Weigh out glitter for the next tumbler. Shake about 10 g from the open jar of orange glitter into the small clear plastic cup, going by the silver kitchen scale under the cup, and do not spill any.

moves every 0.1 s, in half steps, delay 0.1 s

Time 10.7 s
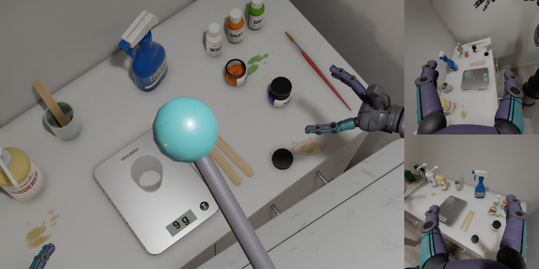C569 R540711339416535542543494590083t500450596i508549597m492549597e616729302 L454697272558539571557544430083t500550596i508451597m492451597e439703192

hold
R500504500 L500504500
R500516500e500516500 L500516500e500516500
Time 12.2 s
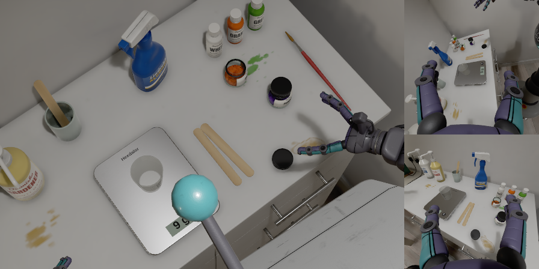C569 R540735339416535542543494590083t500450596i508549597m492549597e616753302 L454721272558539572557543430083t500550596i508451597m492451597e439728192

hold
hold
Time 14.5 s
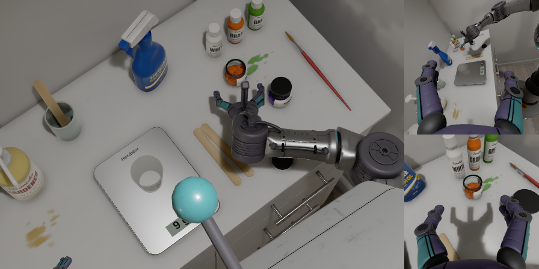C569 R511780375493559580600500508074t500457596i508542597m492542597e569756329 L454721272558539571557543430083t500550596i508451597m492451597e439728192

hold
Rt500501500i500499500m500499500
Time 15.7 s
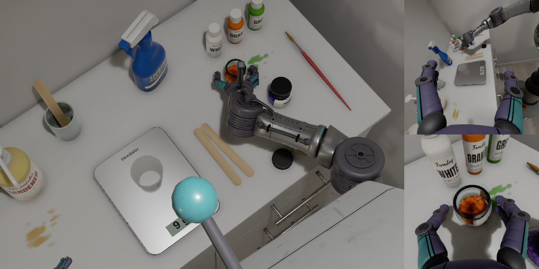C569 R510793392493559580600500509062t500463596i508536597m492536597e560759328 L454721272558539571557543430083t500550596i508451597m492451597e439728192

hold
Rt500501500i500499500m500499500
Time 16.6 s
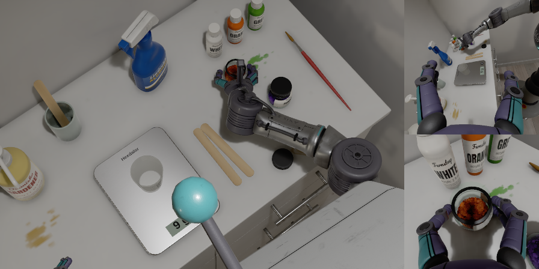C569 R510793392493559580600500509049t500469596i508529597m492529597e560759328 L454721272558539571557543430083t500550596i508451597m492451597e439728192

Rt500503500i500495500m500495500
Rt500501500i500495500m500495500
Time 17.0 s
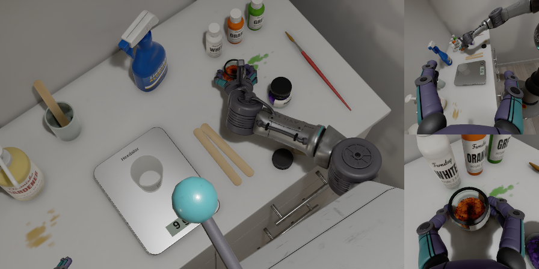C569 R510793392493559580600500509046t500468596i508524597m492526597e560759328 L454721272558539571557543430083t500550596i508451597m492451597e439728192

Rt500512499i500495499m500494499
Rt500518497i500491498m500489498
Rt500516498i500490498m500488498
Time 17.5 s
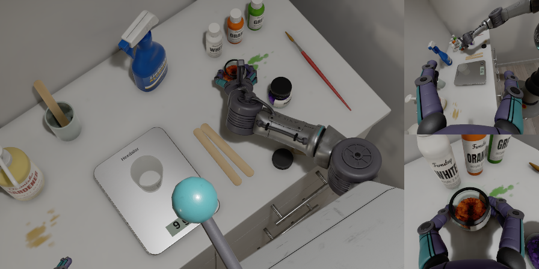C569 R510792392493560580600500509042t500471596i508524597m492526597e560759328 L454721272558539571557543430083t500550596i508451597m492451597e439728192

R494432494497488493500m500486498
R488414485500474486500e518462509
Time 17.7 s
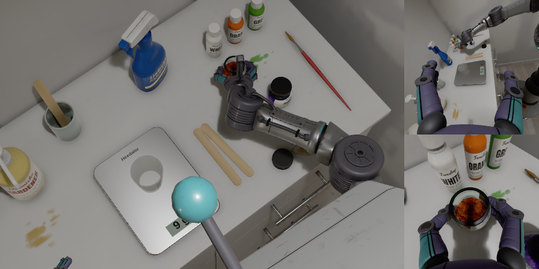C569 R510785392491561579599498512042t500471596i508524597m492525597e561755329 L454721272558539571557543430083t500550596i508451597m492451597e439728192

R480416476502462482500e519468507
R469434466503452480500
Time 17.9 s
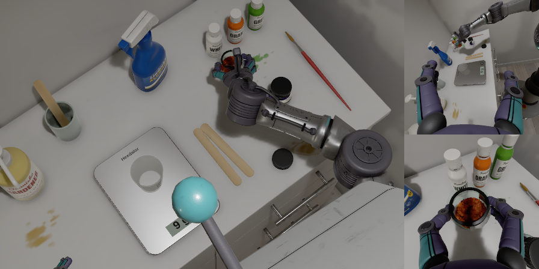C569 R507776389485561578596491526042t500471596i508524597m492525597e563752330 L454721272558539571557543430083t500550596i508451597m492451597e439728192

R462454462504448482500
R462468459506446483500
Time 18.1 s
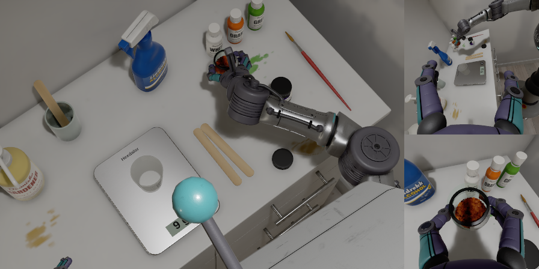C569 R502770384472561574586482548042t500471596i508524597m492525597e565749330 L454721272558539571557543430083t500550596i508451597m492451597e439728192

R463476461508446484500
R464482463508448484500
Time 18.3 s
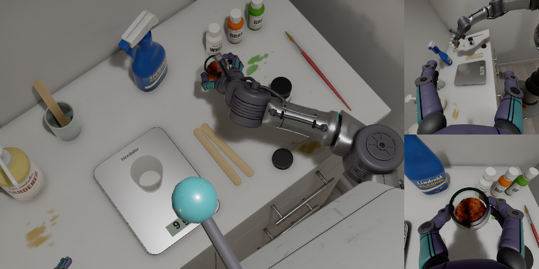C569 R499768380463561570577477560042t500471596i508524597m492525597e566747330 L454721272558539571557543430083t500550596i508451597m492451597e439728192

R466488464510448485500
R466490464511446486500 L500500500
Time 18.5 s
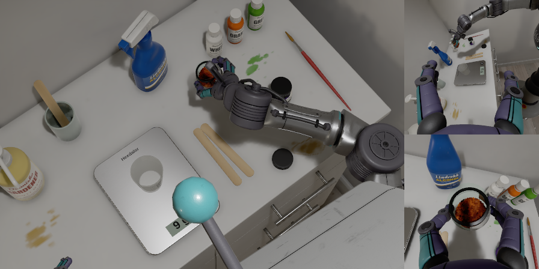C569 R495767376454561564562471572042t500471596i508524597m492525597e567746330 L454721272558539571557543430083t500550596i508451597m492451597e439728192

R467490465511446486500e506500499
R468494468513448487500
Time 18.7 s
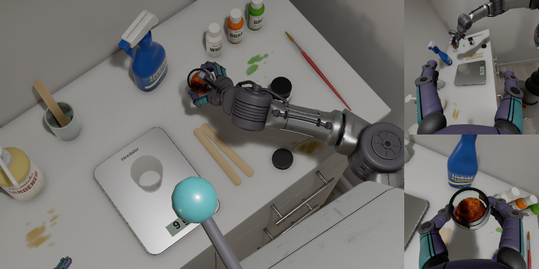C569 R491766373445561557545465582042t500471596i508524597m492525597e567746330 L454721272558539571557543430083t500550596i508451597m492451597e439728192

R468496468516448486500
R470494469517448487500
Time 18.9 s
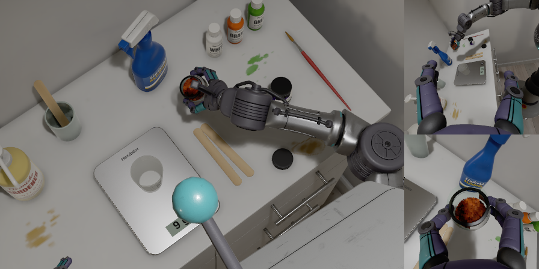C569 R488765369438561549527458587042t500471596i508523597m492525597e567745330 L454721272558539571557543430083t500550596i508451597m492451597e439728192

R470496469517448487500
R470496469519448488500
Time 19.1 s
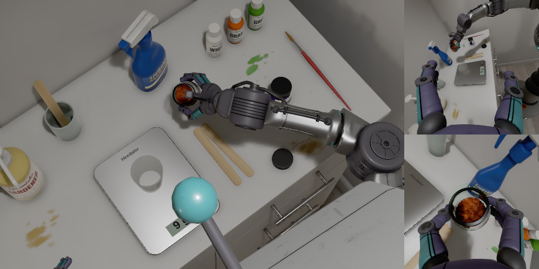C569 R484765366432561540508452587042t500471596i508523597m492525597e566745330 L454721272558539571557543430083t500550596i508451597m492451597e439728192

R468496468521450489500
R468498468522450490500e482508498
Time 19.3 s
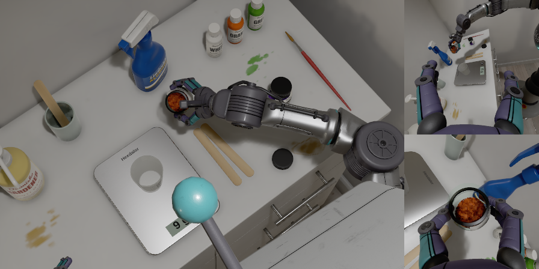C569 R481765362428561532490445583042t500471596i508523597m492525597e564744330 L454721272558539571557543430083t500550596i508451597m492451597e439728192

R468500468525450490500
R470500469527450491500
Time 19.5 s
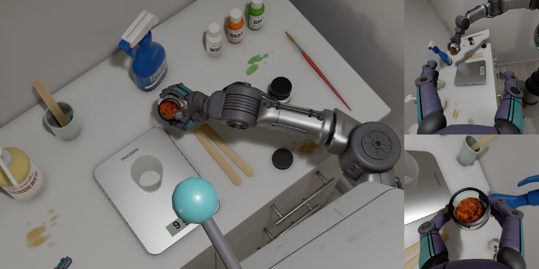C569 R477765358425561523473439574042t500471596i508523597m492525597e562745330 L454721272558539571557543430083t500550596i508451597m492451597e439728192

R468498468529452492500
R466498467532452494500
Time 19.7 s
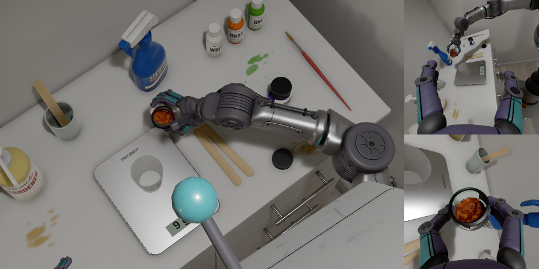C569 R474765355423562516459433562042t500471596i508523597m492525597e559745330 L454721272558539571557543430083t500550596i508451597m492451597e439728192

R468500468534454495500
R468502468534456495500
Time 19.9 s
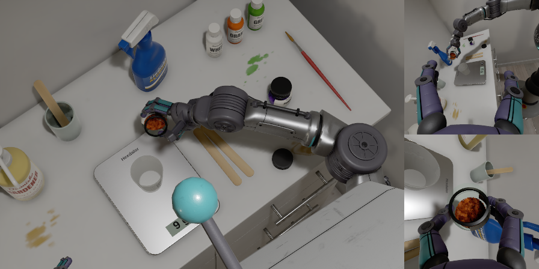C569 R470765351422561510448427545042t500471596i508523597m492525597e556745330 L454721272558539571557543430083t500550596i508451597m492451597e439728192

R470502469533460497500
R471502470533466497500
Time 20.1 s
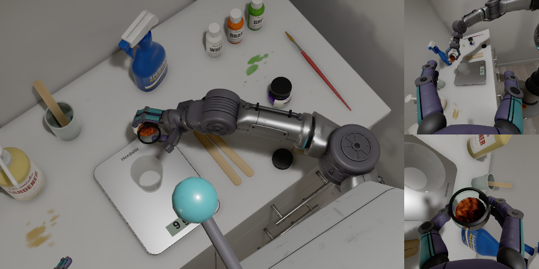C569 R467765348421561505442423527042t500471596i508523597m492525597e553745329 L454721272558539571557543430083t500550596i508451597m492451597e439728192

R475502475530472497500e480506494
R481502481524478499500
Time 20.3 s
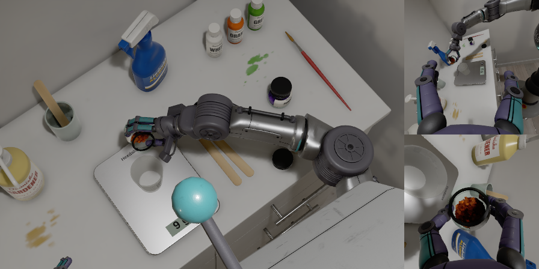C569 R464765345421562504439421512042t500471596i508523597m492525597e551746328 L454721272558539571557543430083t500550596i508451597m492451597e439728192

R489502488514486500500
R496502495507496500500
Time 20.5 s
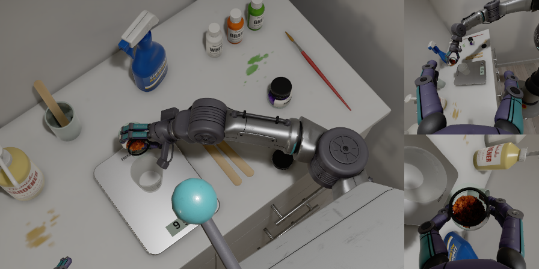C569 R463766344421561503439421503042t500471596i508523597m492525597e550746328 L454721272558539571557543430083t500550596i508451597m492451597e439728192

hold
R501498498500500500500
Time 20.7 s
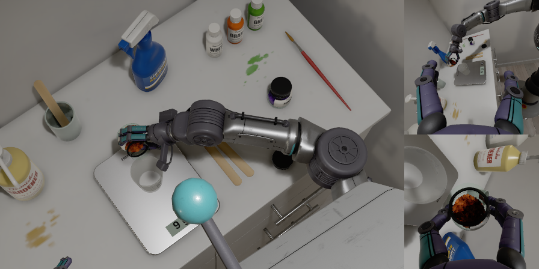C569 R462766343421561504439421503042t500471596i508523597m492525597e550746328 L454721272558539571557543430083t500550596i508451597m492451597e439728192

hold
hold
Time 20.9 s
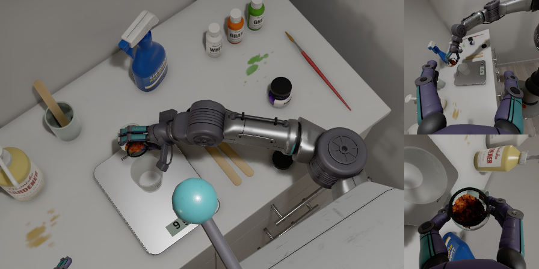C569 R462766343421561504439421502042t500471596i508523597m492525597e550746328 L454721272558539571557543430083t500550596i508451597m492451597e439728192

hold
hold
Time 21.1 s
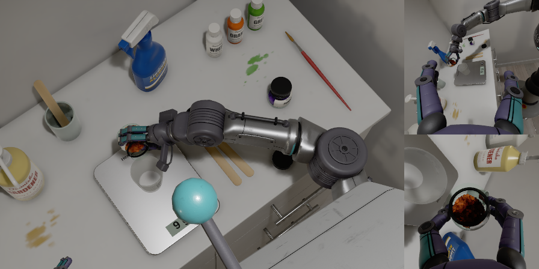C569 R462766343421561504439421503042t500471596i508523597m492525597e550746328 L454721272558539571557543430083t500550596i508451597m492451597e439728192

hold
R498502499512492500500
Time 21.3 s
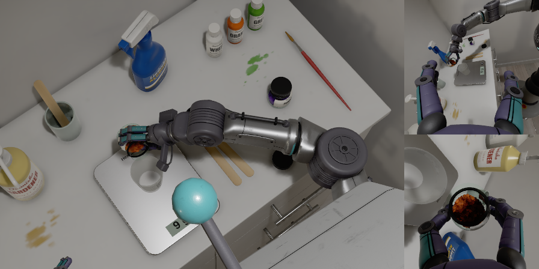C569 R462766343421561504439421503042t500471596i508523597m492525597e550746328 L454721272558539571557543430083t500550596i508451597m492451597e439728192

R498504496522482499500
R497506493527478498500
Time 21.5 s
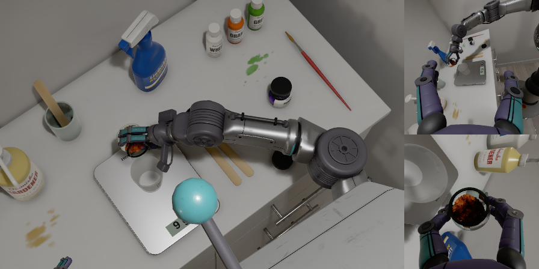C569 R462766343421561503439421492042t500471596i508523597m492525597e550746328 L454721272558539571557543430083t500550596i508451597m492451597e439728192

R495506492527478498500
R495506492527478498500
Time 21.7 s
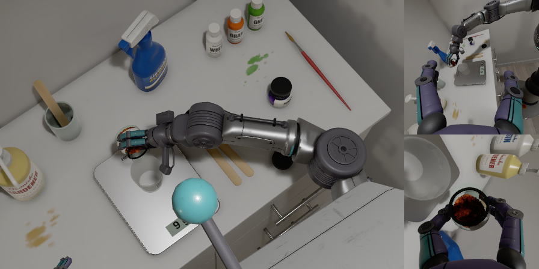C569 R462767342421561503439423479042t500471596i508523597m492525597e549746328 L454721272558539571557543430083t500550596i508451597m492451597e439728192

R497506493527480498500
R498506492529480499500
